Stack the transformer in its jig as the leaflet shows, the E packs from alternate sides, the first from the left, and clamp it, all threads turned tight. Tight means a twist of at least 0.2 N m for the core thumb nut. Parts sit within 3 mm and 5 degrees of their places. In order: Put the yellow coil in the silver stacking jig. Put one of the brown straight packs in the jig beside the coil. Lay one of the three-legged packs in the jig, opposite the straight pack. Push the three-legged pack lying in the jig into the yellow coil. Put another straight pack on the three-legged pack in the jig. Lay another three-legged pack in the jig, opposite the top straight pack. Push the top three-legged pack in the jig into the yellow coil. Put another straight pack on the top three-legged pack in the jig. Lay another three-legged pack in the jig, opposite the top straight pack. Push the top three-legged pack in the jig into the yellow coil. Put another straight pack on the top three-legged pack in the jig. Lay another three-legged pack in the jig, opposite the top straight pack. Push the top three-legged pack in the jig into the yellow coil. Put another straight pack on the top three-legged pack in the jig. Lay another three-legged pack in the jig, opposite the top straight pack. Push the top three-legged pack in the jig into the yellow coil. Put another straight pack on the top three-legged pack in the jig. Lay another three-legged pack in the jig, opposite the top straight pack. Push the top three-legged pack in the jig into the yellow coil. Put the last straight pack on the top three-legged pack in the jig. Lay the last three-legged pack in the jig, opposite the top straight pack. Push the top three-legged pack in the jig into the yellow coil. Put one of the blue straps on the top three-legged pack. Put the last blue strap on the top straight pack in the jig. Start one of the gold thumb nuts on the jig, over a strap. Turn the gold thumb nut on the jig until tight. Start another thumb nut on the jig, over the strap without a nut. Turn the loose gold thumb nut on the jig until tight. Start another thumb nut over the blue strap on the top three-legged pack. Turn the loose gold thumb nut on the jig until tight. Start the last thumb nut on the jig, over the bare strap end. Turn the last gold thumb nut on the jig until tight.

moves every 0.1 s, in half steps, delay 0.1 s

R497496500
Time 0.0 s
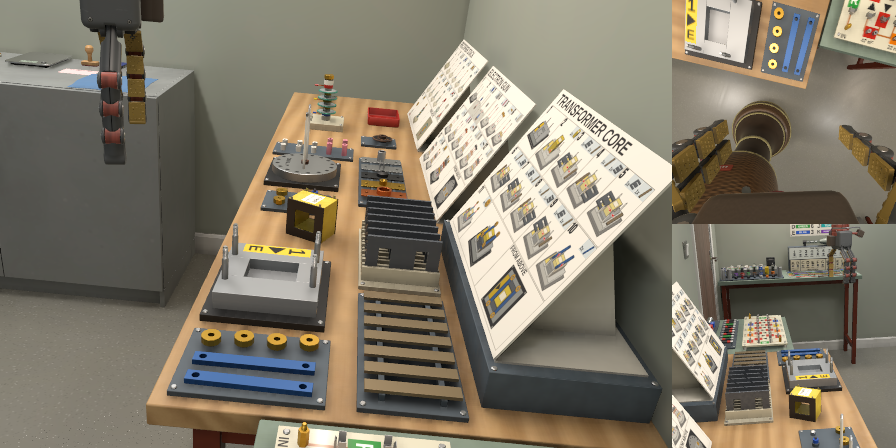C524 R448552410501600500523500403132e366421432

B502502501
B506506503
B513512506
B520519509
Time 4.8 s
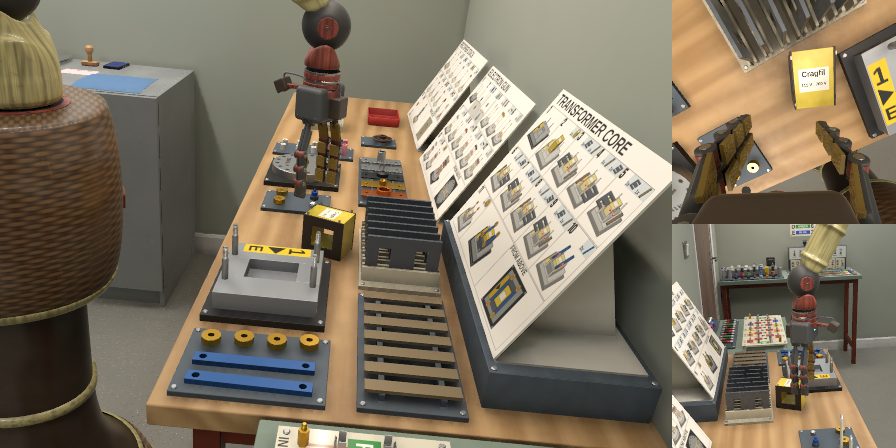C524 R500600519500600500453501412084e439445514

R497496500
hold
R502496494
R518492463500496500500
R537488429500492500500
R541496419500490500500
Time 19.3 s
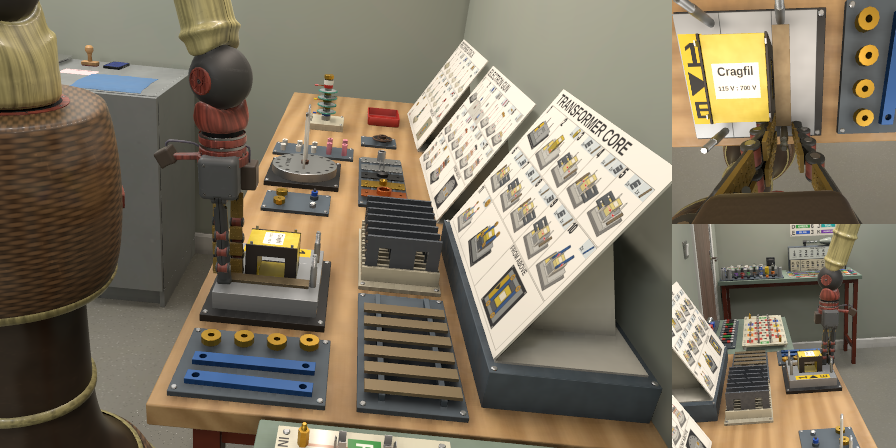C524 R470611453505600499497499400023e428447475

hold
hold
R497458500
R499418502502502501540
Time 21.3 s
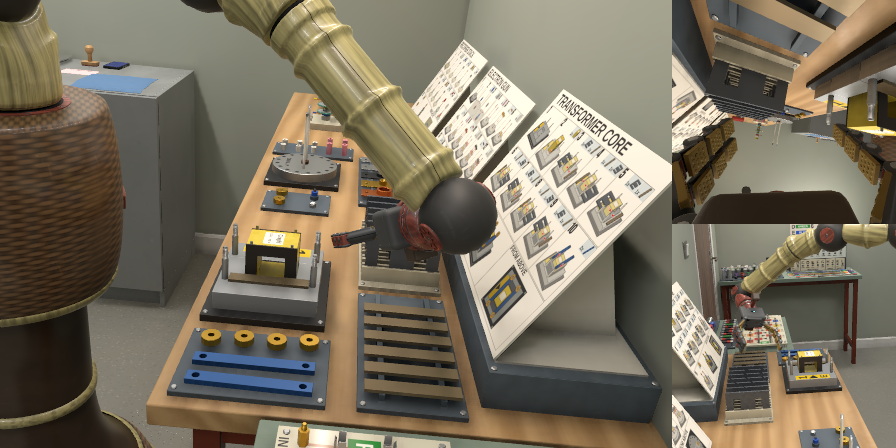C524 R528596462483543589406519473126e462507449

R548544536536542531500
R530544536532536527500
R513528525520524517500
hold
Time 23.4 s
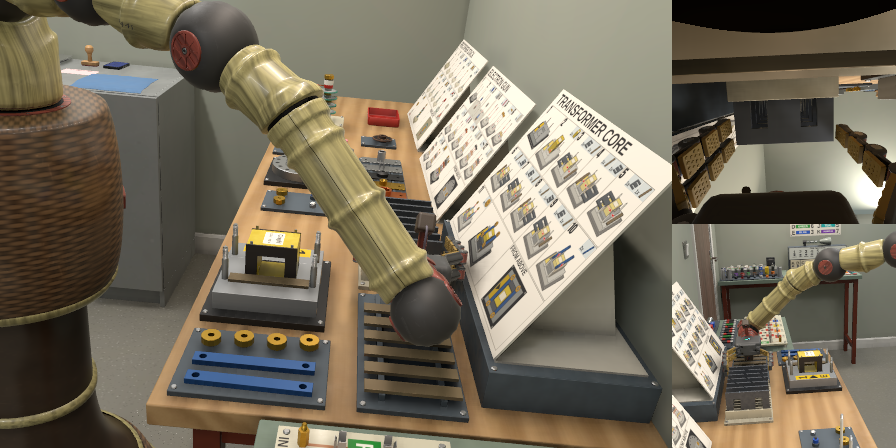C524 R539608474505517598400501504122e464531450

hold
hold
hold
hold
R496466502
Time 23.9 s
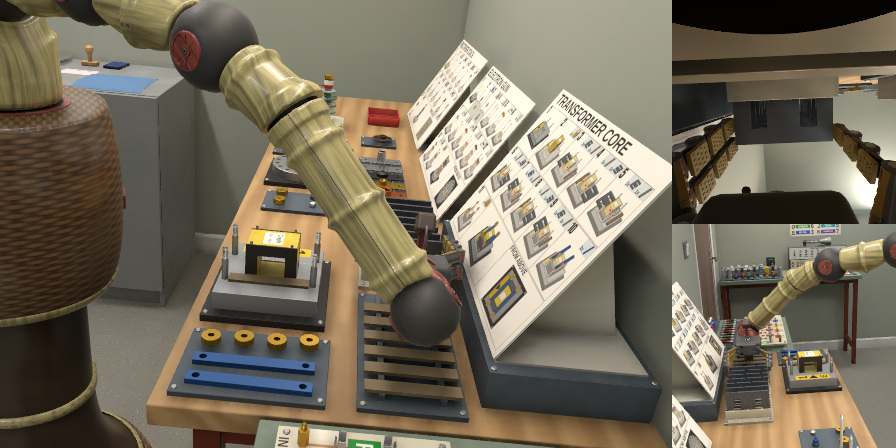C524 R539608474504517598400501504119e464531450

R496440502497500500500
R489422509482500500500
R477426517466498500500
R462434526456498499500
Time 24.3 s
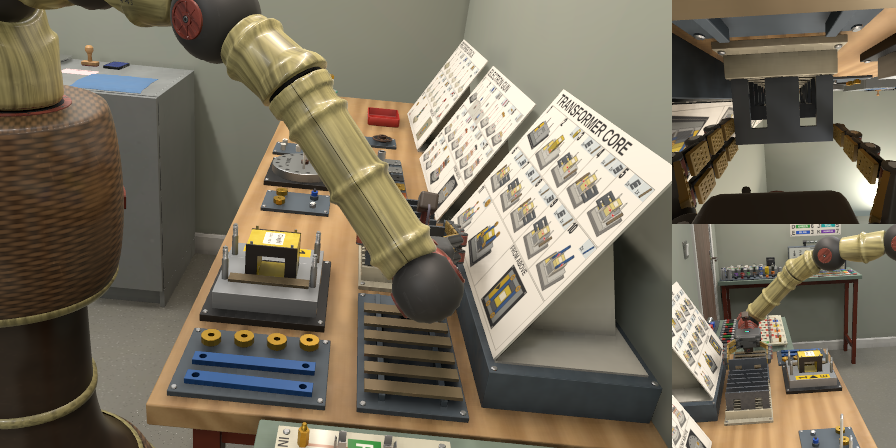C524 R538599475505522598400500505119e464518450

R450452534455498501500
R442466540453498502500
R435478542451498502500
R427486545448498503500
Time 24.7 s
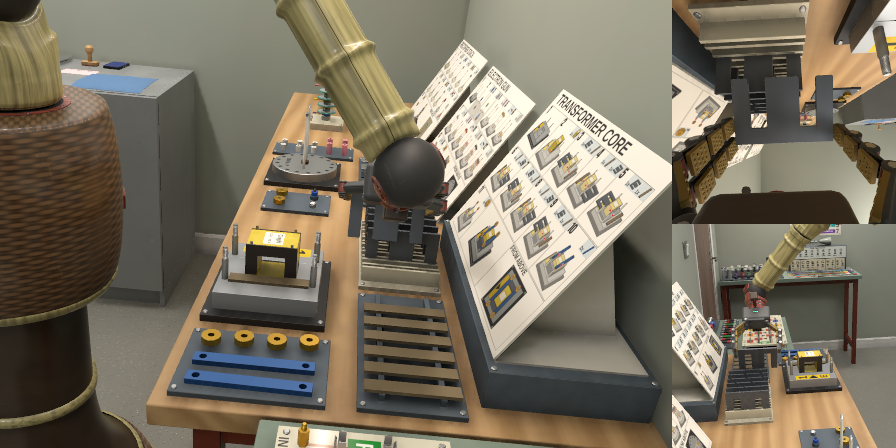C524 R529590481505551586400501505119e458482459

R417496547445498503500
R416502546443496501500
R415512543442498503500
R416522539442498503500
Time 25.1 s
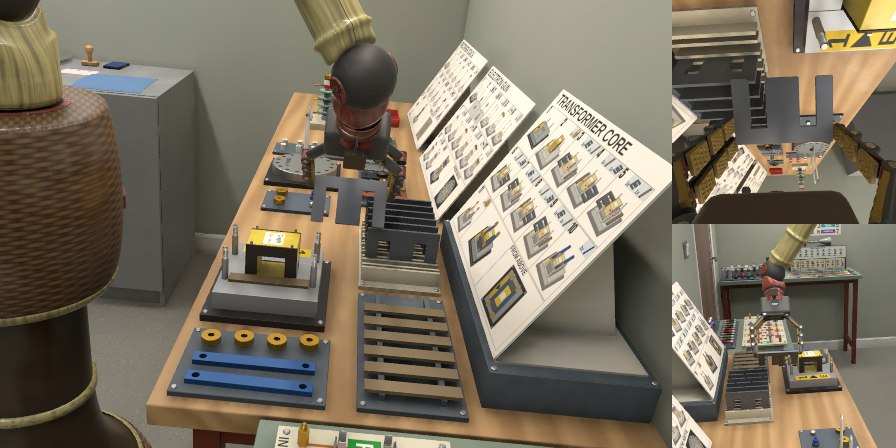C524 R513589491504579561400501505119e447455476

R417534532442498503500
R421542522442498503500
R437546506448500503500
R454548492455500501500
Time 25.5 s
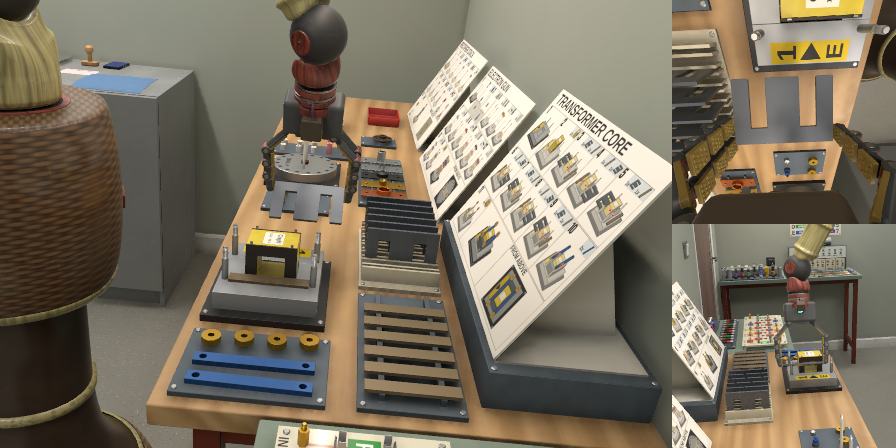C524 R497597498501597524400500504119e438443494

R466548484459500502500
R476548479462498501500
R485546474463498500500
R493532478472500499500
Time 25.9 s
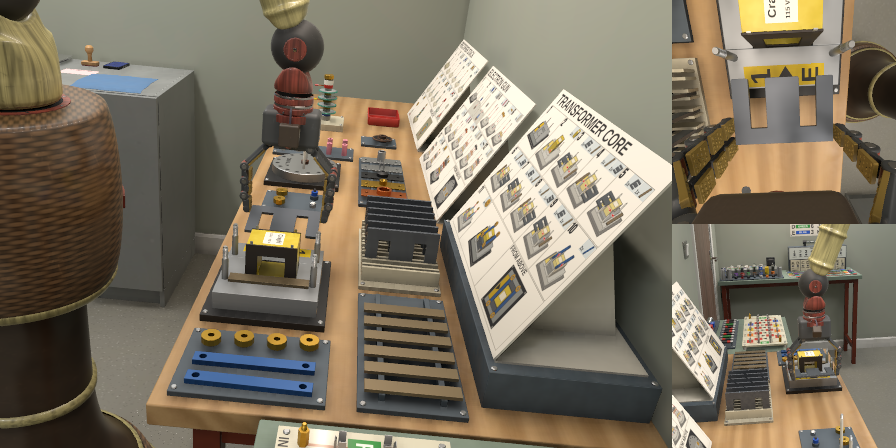C524 R489607495500600495400500504119e441445503

R498512487
hold
hold
hold
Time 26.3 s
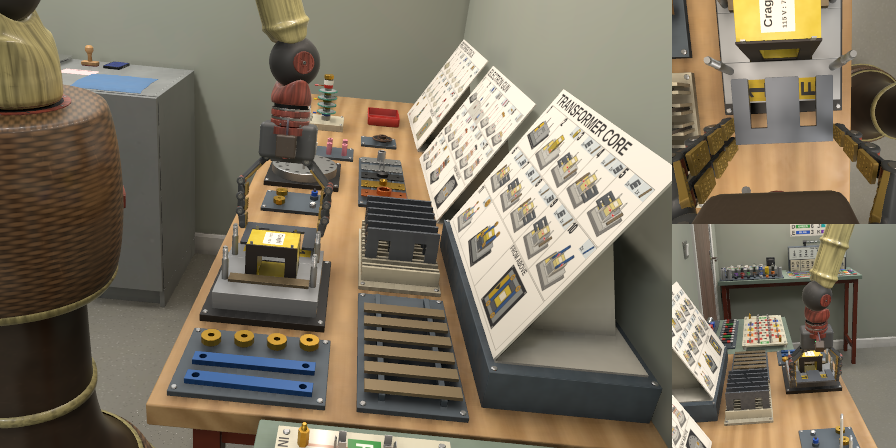C524 R488612493500599483400500504119e444449506

hold
hold
R500496500
Re527498505
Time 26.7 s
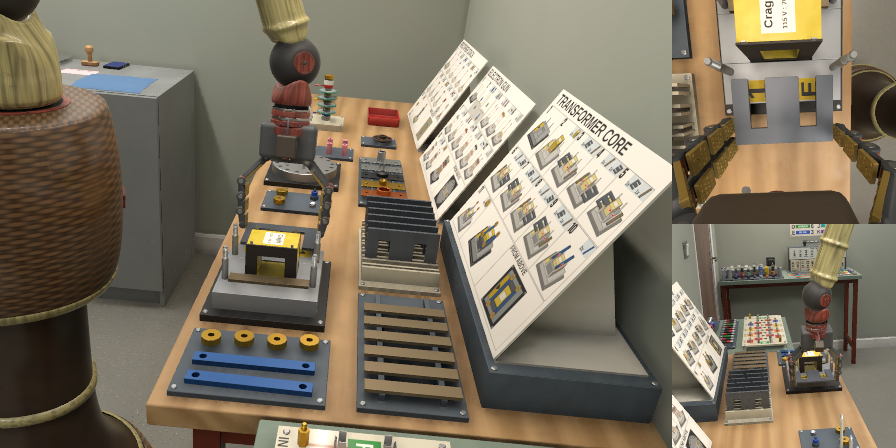C524 R488612493500599483400500504119e444449506

hold
Re525498505
hold
R497498500
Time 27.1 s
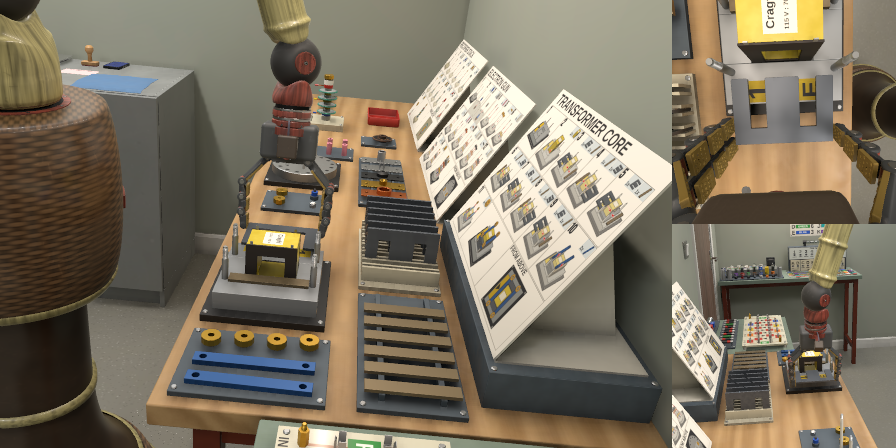C524 R488612492499599483400500504119e445449506

R495506493
R495512485
R497508476
R498500472
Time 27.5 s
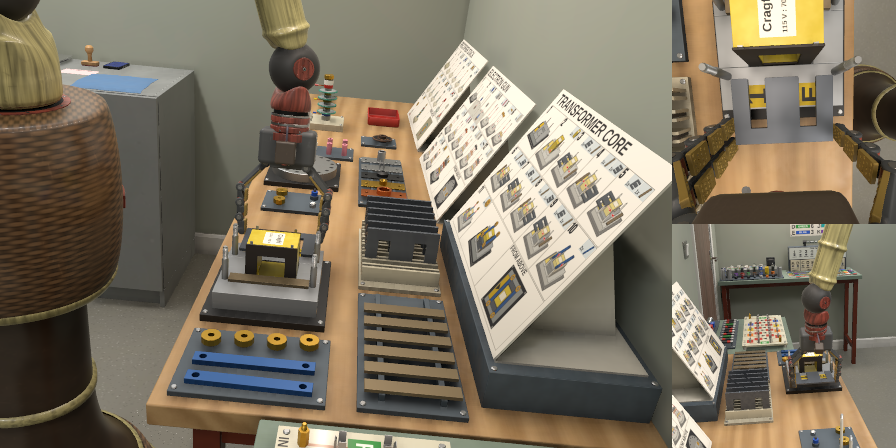C524 R488615490499599483400500504119e446450504

R496496468
R496496468500500500510
R497496479
hold
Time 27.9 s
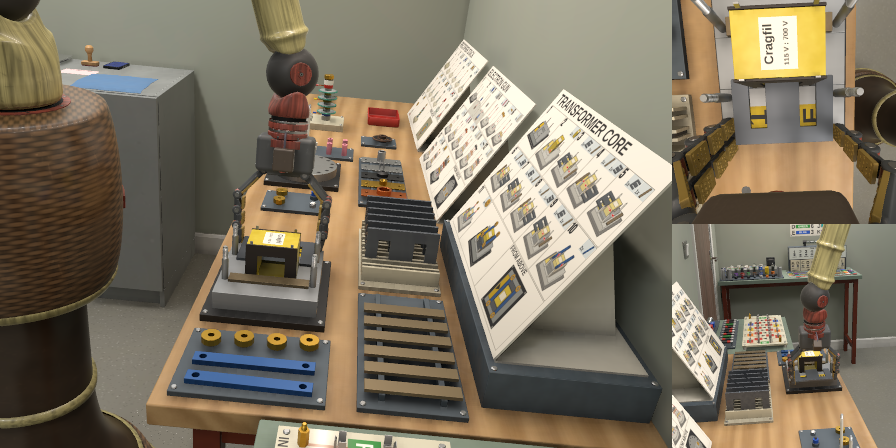C524 R488615483499599484400500504119e446451500

hold
hold
hold
hold
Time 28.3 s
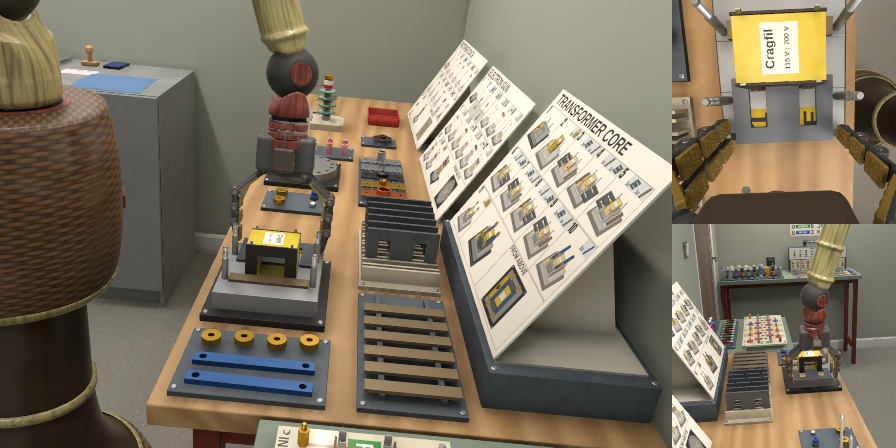C524 R488615483499599483400500504129e446451500

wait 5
R496496502
hold
hold
R497496503501498498470
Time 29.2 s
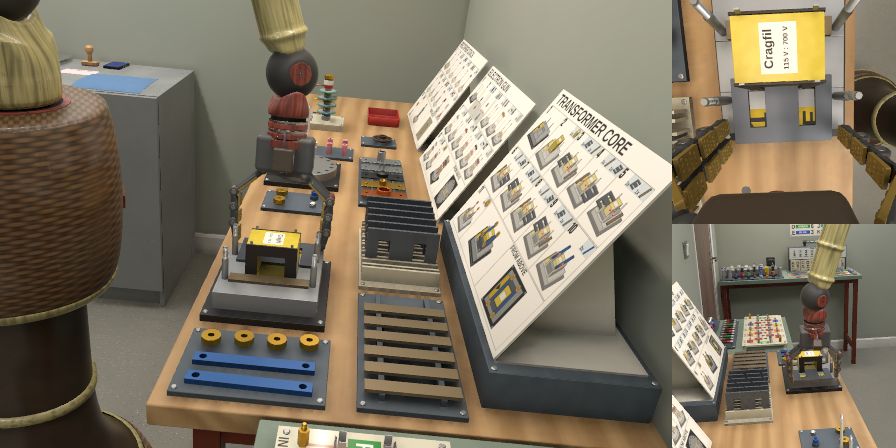C524 R487615483499599483400500504129e446451500

R496488507510494501500
R495478515518488500500
R496474520523484501500
R496478526521486500500
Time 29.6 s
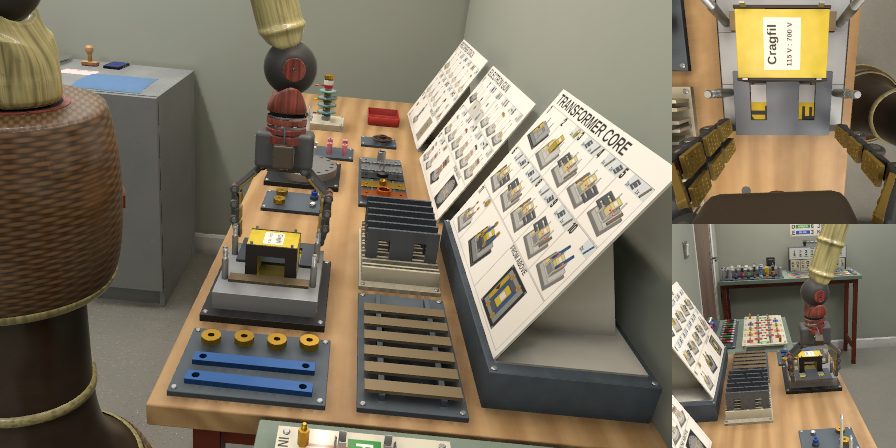C524 R487612485500600491400500498121e445448498

R500490534516492500500
R499500538507496501500
R498508527
R498510509
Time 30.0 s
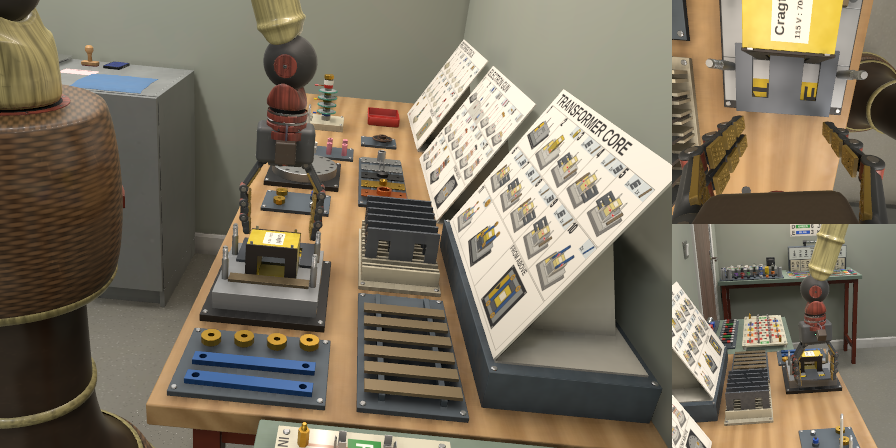C524 R487611492500600500400500492099e445446498

R497508479
R495500456
R496496449501500498500
R496496452
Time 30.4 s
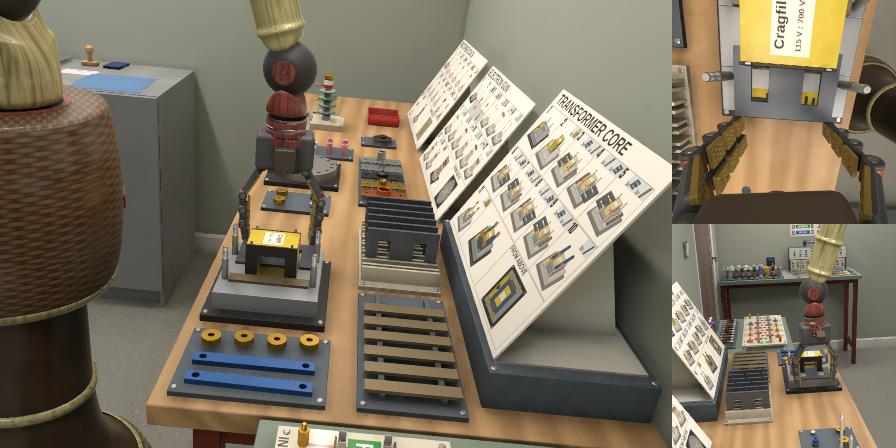C524 R487613487500600500400500492099e446448495

R496498465
R497498476
R498496487
R498496490
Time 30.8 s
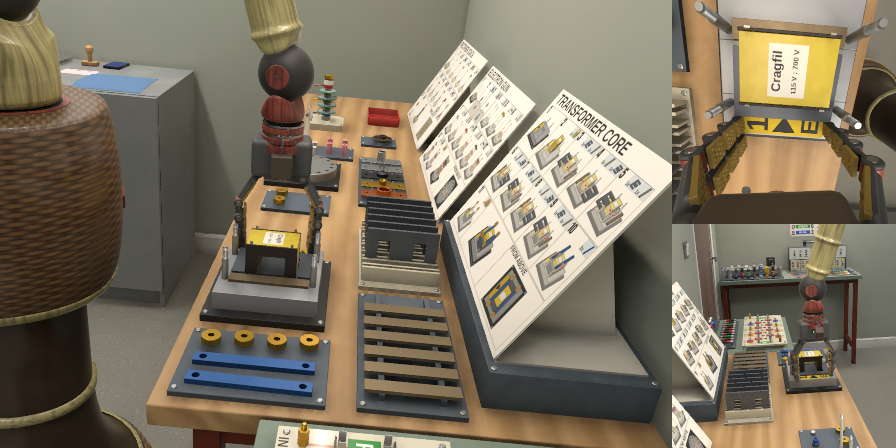C524 R487613480501600500400501492100e445448490

hold
hold
hold
hold
R498462509
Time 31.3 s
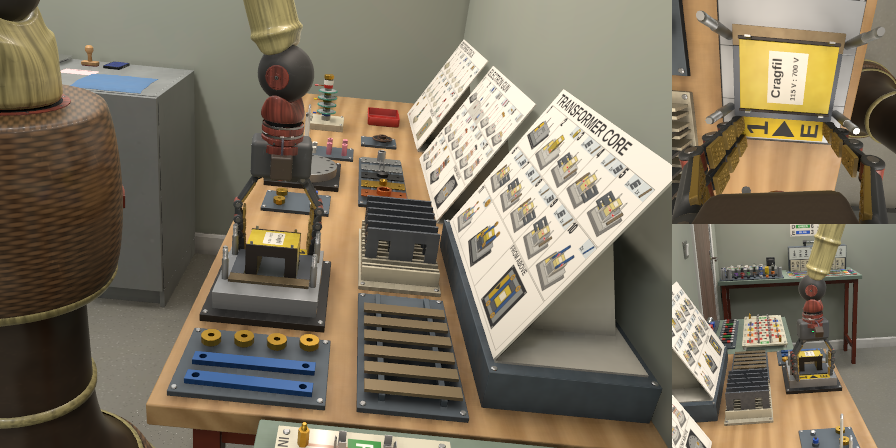C524 R487613479500600500400501492099e445448489

R500428513500498500460
R506404505498488499460
R512410492500476500460
R537434469500458500500
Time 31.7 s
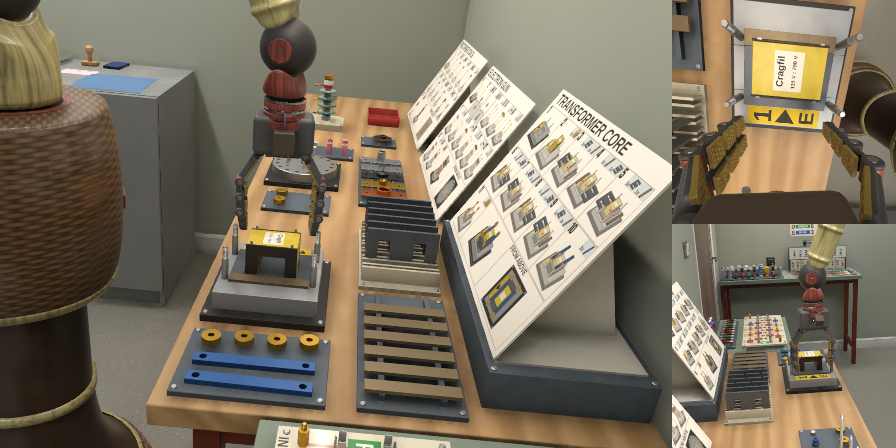C524 R487602480501600500401501489099e437440492

R559464450500444503460
R572488438500436503460
R572498438500434500460
R568506440498434499460
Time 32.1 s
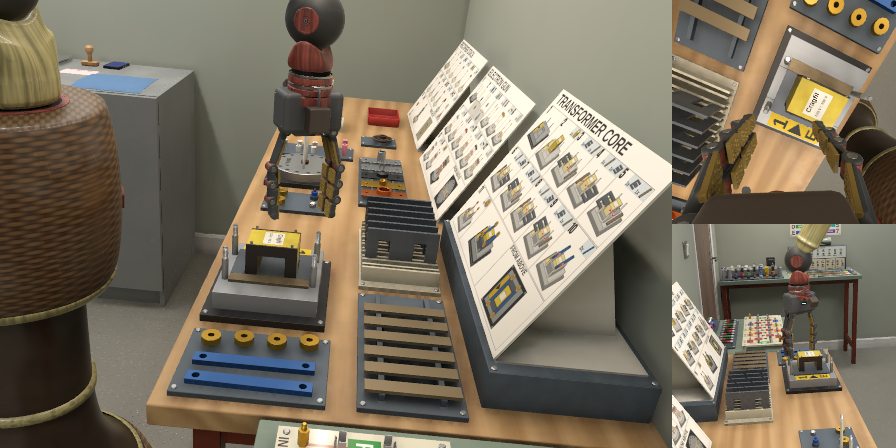C524 R498593471500600500411500454071e437440489

R565510443498434499462
R565520443498434499500
R564530444500436497500
R558544447500436497500
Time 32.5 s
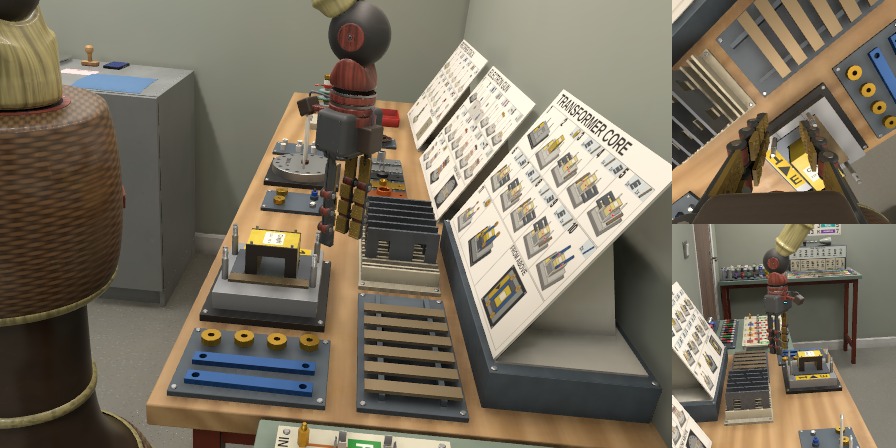C524 R512596458500600500443500418037e446449482

R550552454500436497500
R533558471497442497500
R519552484497454497500
R505532497498472499500
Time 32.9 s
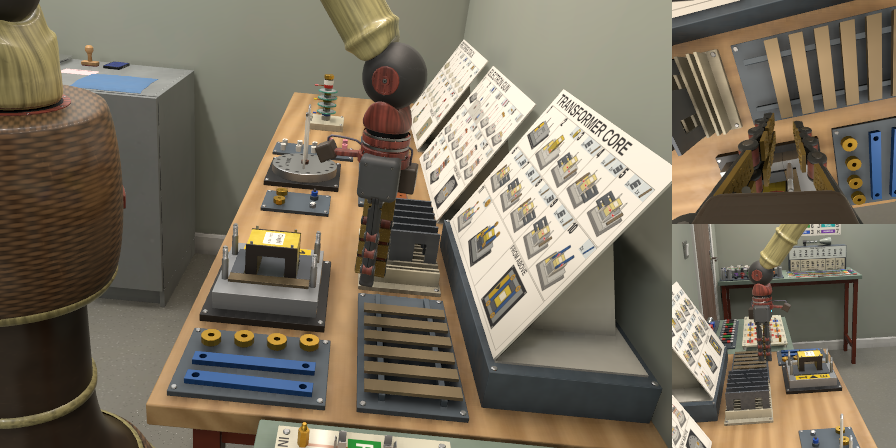C524 R524607448500600500484500401024e455462475

R497510500500490497500
R497496500
hold
hold
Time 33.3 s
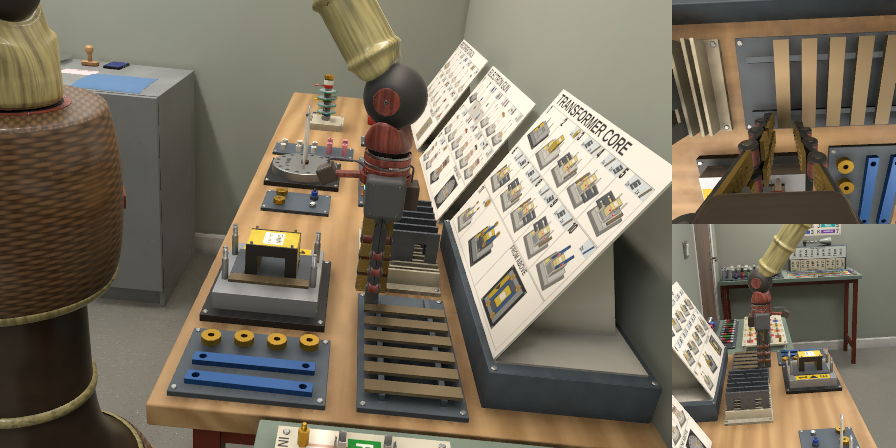C524 R524611448501600500496500400024e456465474

hold
hold
R499496502
hold
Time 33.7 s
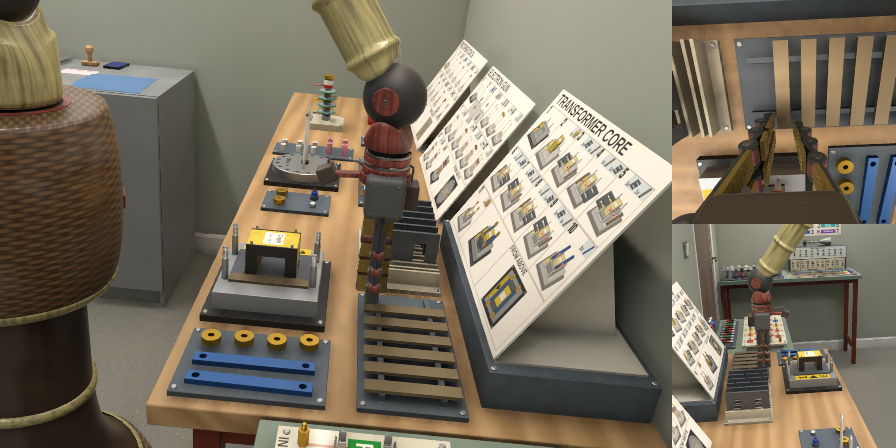C524 R525611447501600500496500400024e456465474

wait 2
R497510500
R497522500
R497526500
R499516502
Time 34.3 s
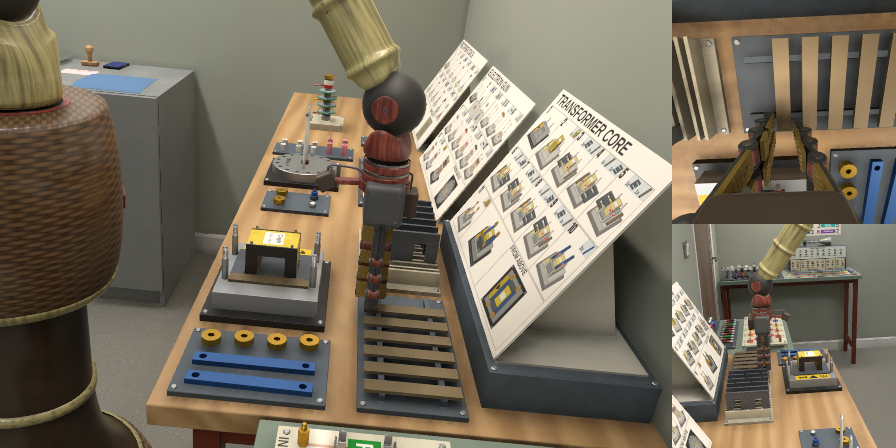C524 R525615447501600500496500400024e457467474

R499506502
hold
R497496500
R497496500500500500476
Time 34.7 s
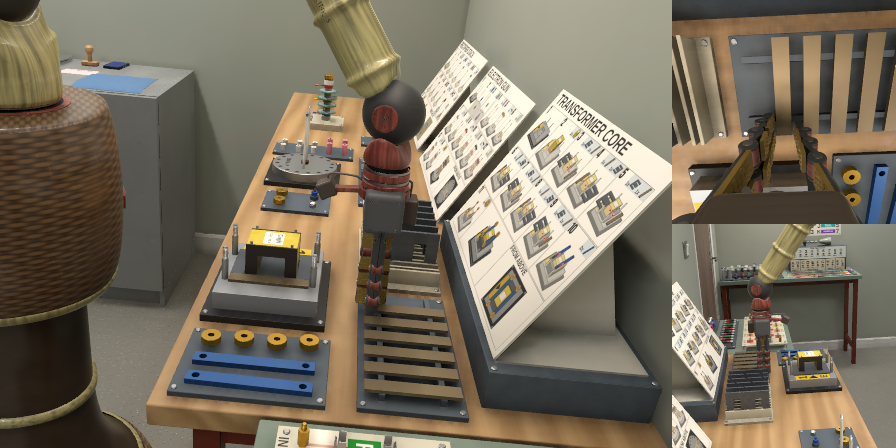C524 R525617447501600500496500400024e458469473

hold
hold
hold
R496496502
hold
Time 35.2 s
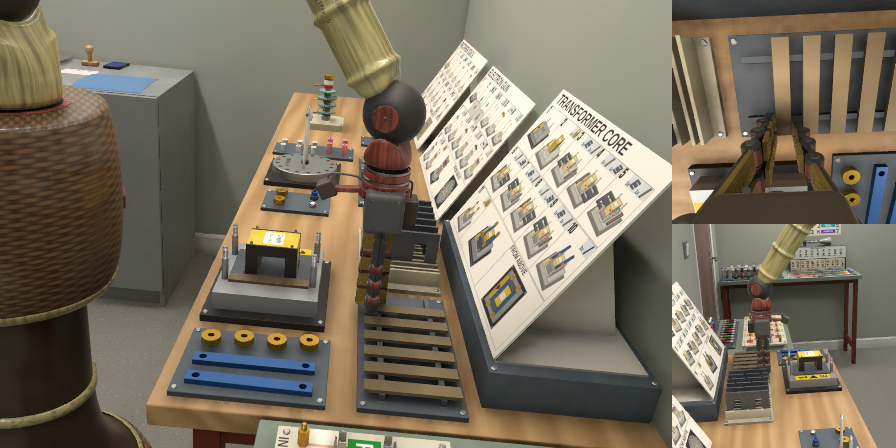C524 R525617447501600500496500400020e458469473

hold
hold
hold
R490468505
R478438510
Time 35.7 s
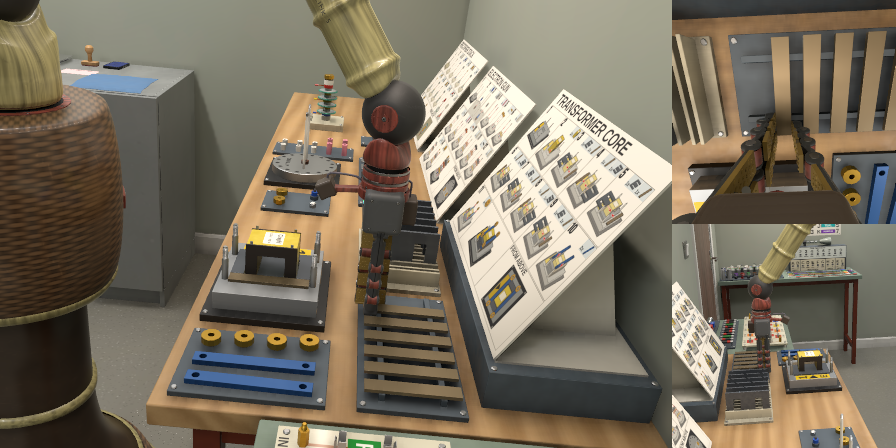C524 R525617447501600500496500400019e458469473

R455420522
R432426534
R418434540
R415440543500500503500
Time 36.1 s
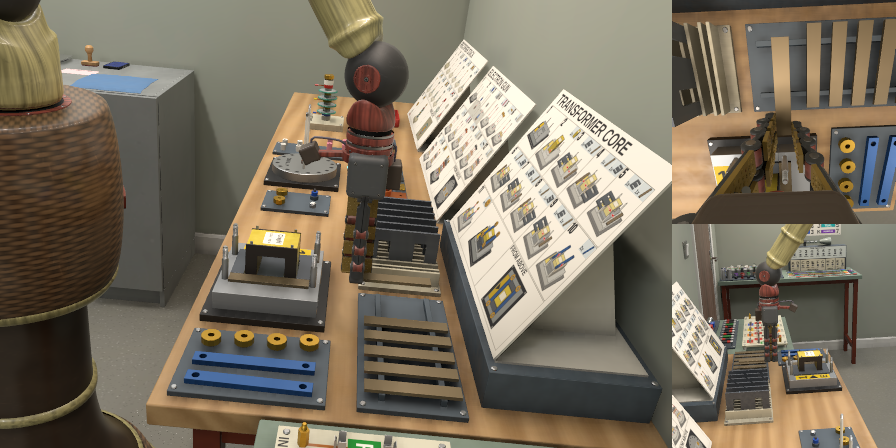C524 R516604452502600499496499400019e450455477

R413448544
R411452545
R407458547
R404466547
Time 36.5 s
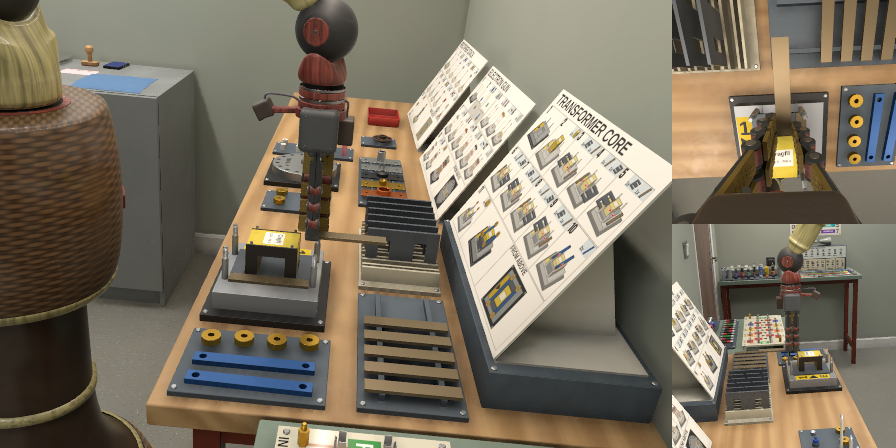C524 R499593461501600499496499400019e437441484

R403482549502500504500
R408500545
R432524534
R459538520
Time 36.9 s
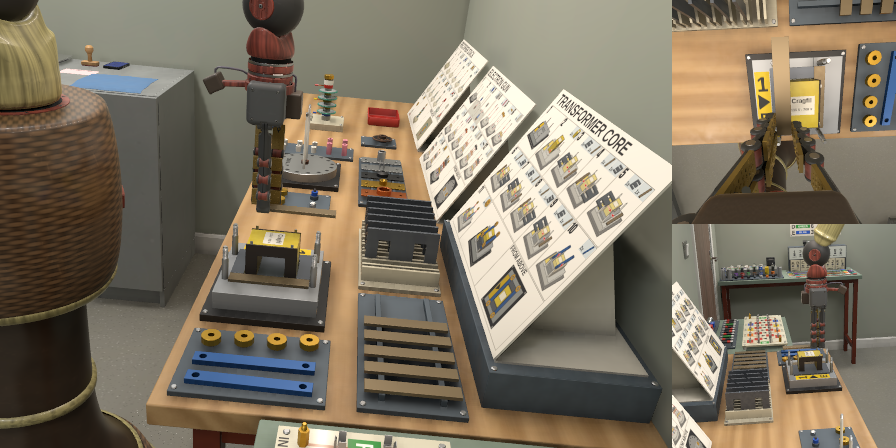C524 R480589471500600499496499400019e425433489

R484528510
R495510503
hold
hold
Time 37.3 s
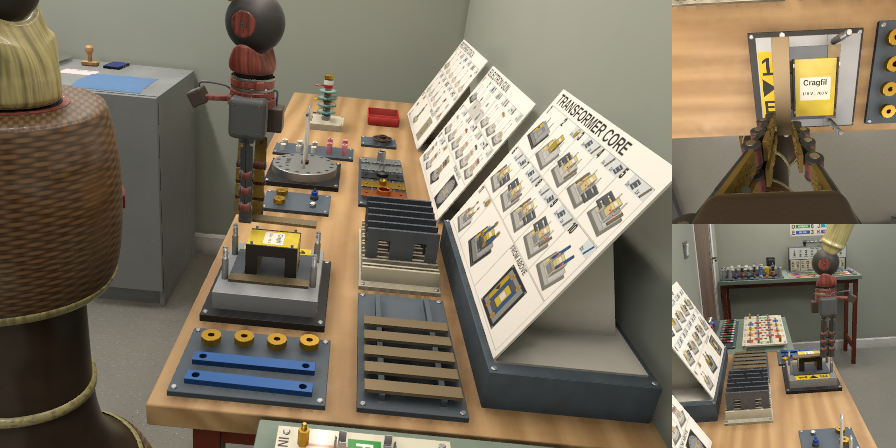C524 R475596473499600500496500400019e427435489

hold
hold
R497510503500500497500
R496524502
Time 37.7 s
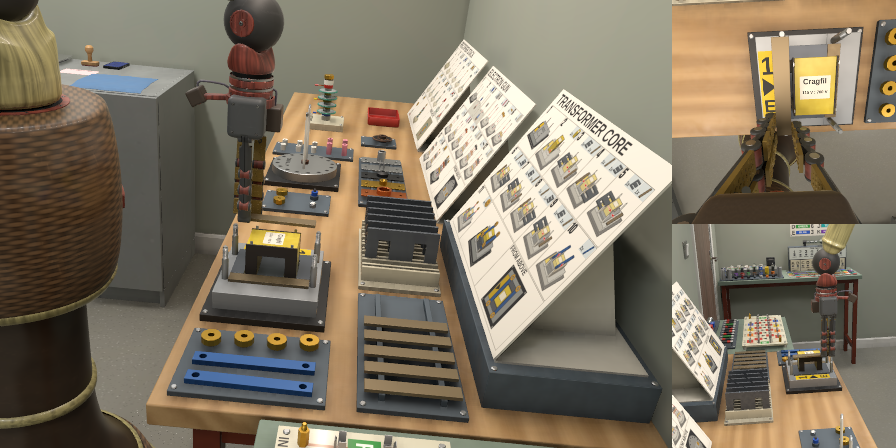C524 R475595473500600500496500400019e427434489

R496538502500500497500
R497542500500500497500
R497544500
R498538499
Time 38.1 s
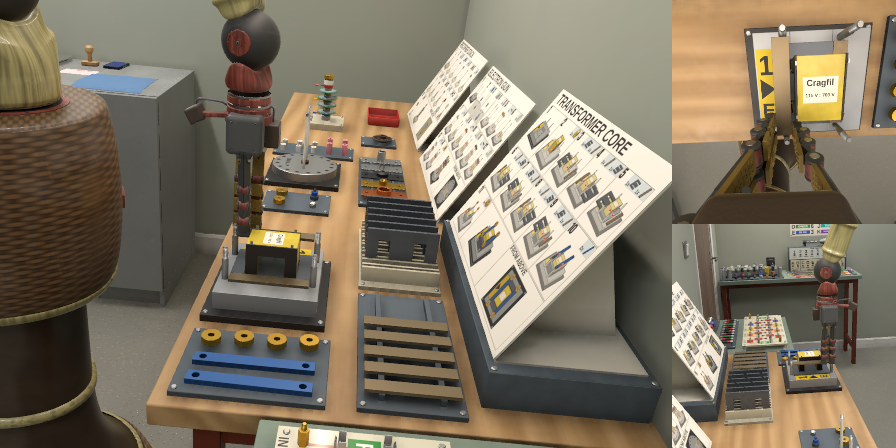C524 R475603474501600500496500400019e432439488

R497526497
R497514497498500499510
R497504500498500499507
hold
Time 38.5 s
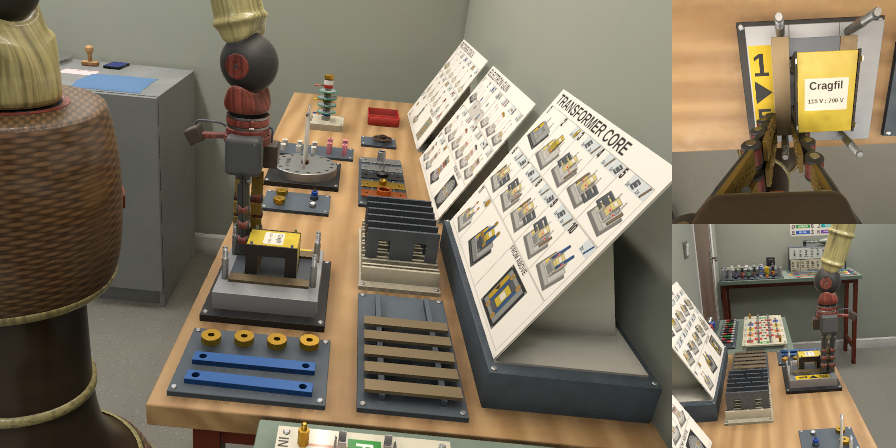C524 R475610473501600499496500400019e436444486

Re512502495
hold
hold
hold
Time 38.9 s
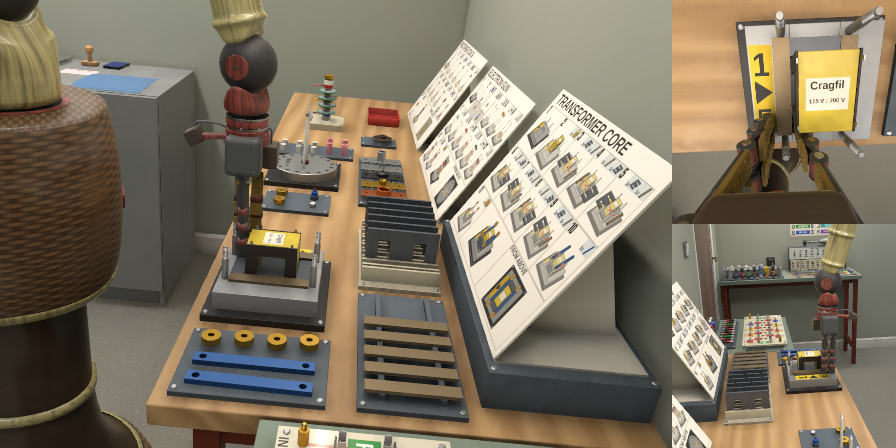C524 R475610473502600499496499400026e437443486

hold
hold
hold
R497458500
R500422503499498502540
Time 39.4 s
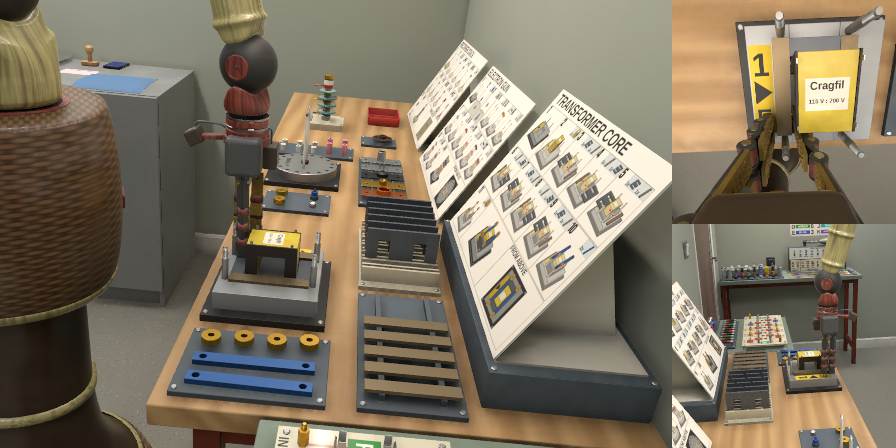C524 R475610473501600499496499400026e437443486

R515414516492490509540
R529440533484480518540
R556470548474468528540
R573490560467460535540
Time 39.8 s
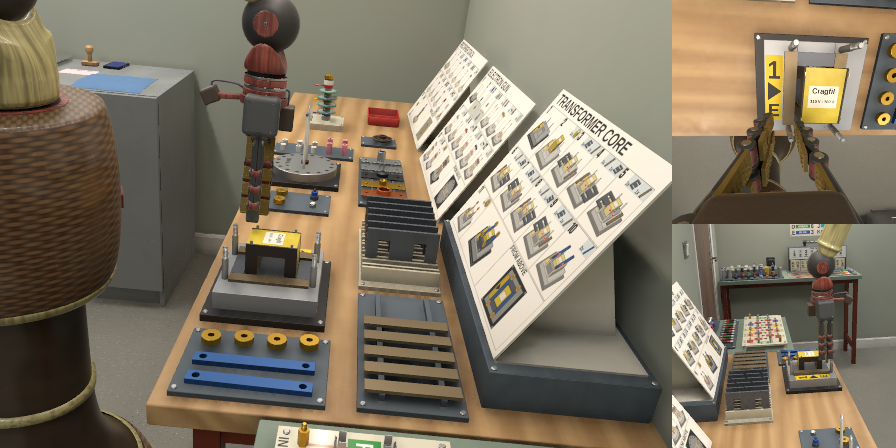C524 R479595477494599492506492400026e431436493

R577500566462458538540
R575500567462458538540
R570500566463456537540
R570502566464456535540
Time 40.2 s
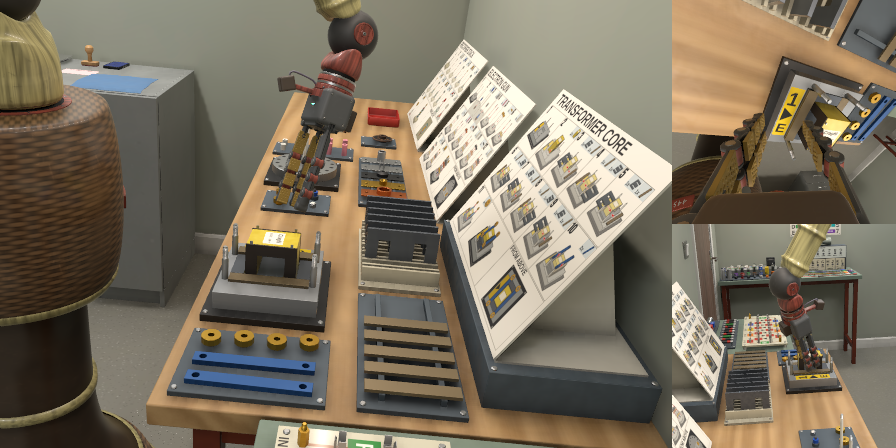C524 R496596491474589462540474412055e448448511

R573504565464456535540
R575506567463456537540
R576508565465456538540
R576510565463456537540
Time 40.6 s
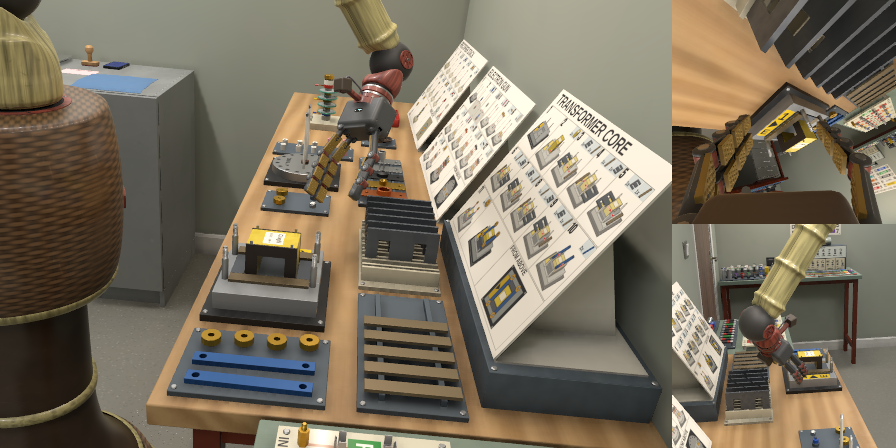C524 R512597504469567433572471437090e463469530

R577512564463456537536
R576514562463456537500
R577516558464456535500
R574520553464458535500
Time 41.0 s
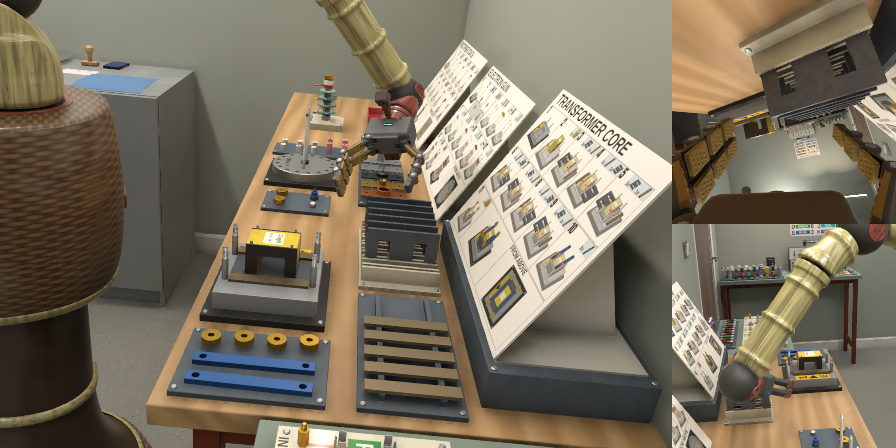C524 R529600517478540411593482469125e470498548

R560528538468462531500
R546532521475470526500
R525520505485480514500
hold
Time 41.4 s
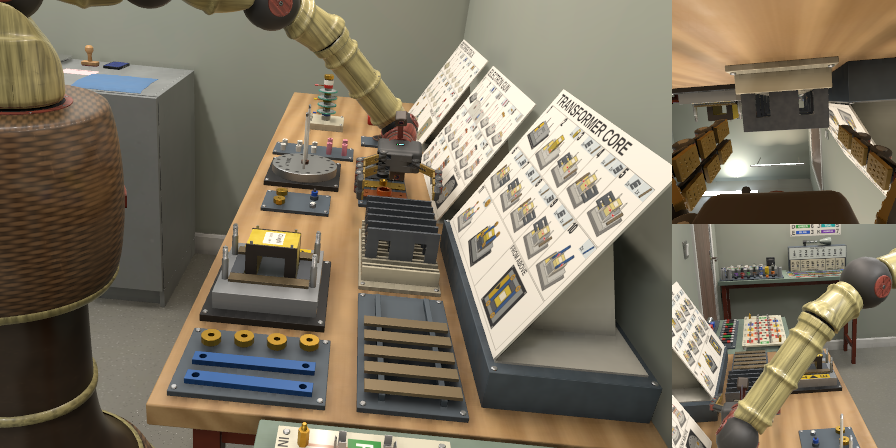C524 R541606525493518402600499493131e471525557

hold
hold
hold
hold
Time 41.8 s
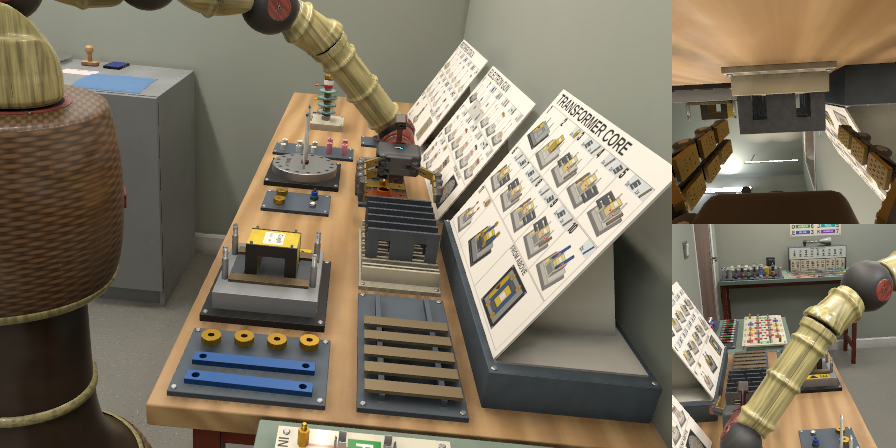C524 R541606525496517402600499496131e470527557

R500498494
hold
R498498493
hold
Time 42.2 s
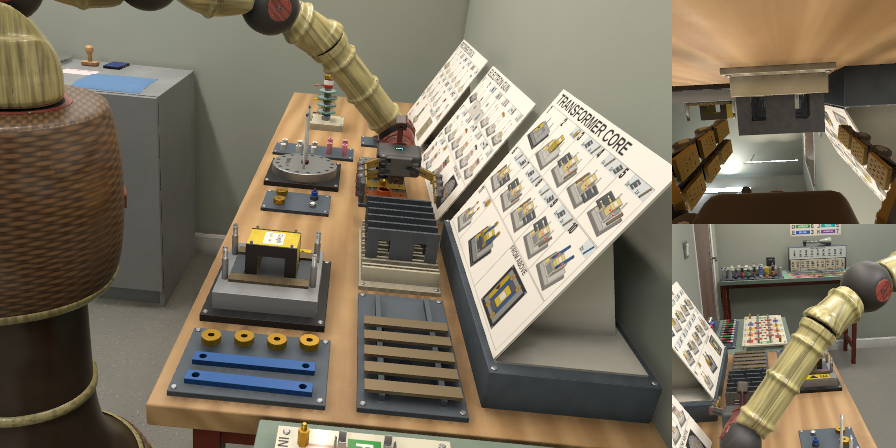C524 R541606524496517402600500496131e470527557

hold
hold
R495500485
R491502474502498501500
R492502467
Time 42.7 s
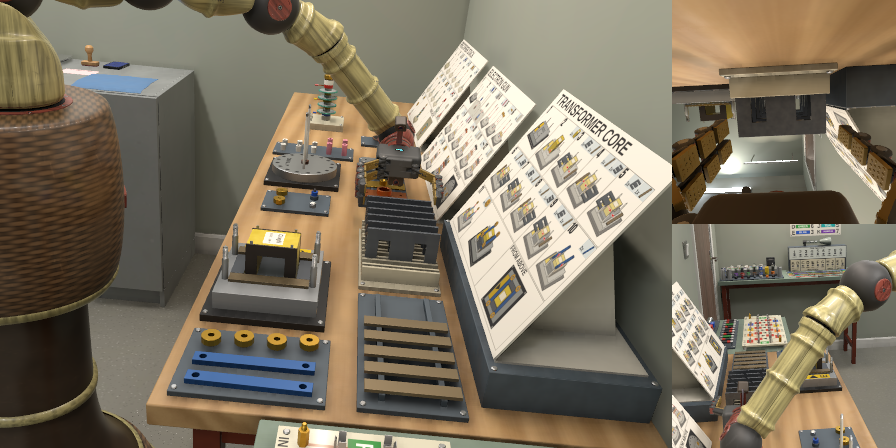C524 R541607523496517402600500496131e470527557

R495500472
R496500483
hold
hold
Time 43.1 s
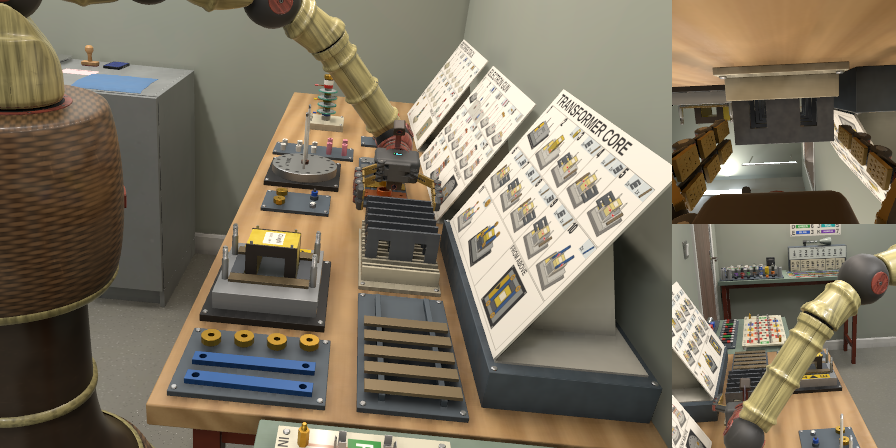C524 R540608518496518402600500496131e471524554

R498496499500500500479
hold
hold
hold
hold
